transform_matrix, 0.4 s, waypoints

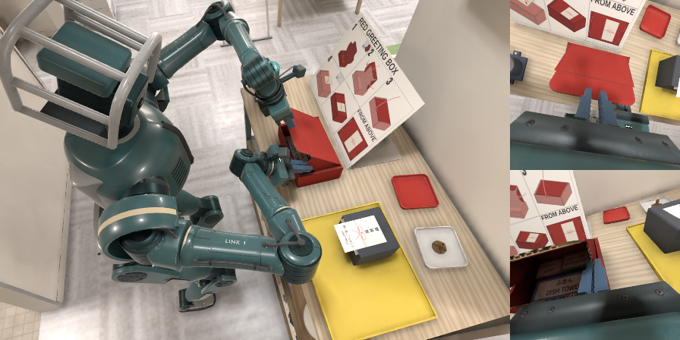R 479 -57 90, 90 -2 -43, -4 -100 -3, 2. L 447 36 201, 42 0 -91, -1 -100 -1, 14. Base. Camera 217 -519 878, 12 53 -84, 97 -25 -2
right matrix: 0.433 -0.036 0.900 0.479 -0.046 -0.999 -0.017 -0.057 0.900 -0.034 -0.435 0.090; gripper: 0.002
left matrix: 0.906 -0.012 0.422 0.447 -0.014 -1.000 0.001 0.036 0.422 -0.007 -0.907 0.201; gripper: 0.014
base: 0.000 0.000 0.000

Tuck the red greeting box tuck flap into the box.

right matrix: 0.441 -0.036 0.897 0.479 -0.044 -0.999 -0.019 -0.056 0.896 -0.031 -0.442 0.088; gripper: 0.000
left matrix: 0.856 -0.012 0.517 0.434 -0.013 -1.000 -0.002 0.036 0.517 -0.005 -0.856 0.169
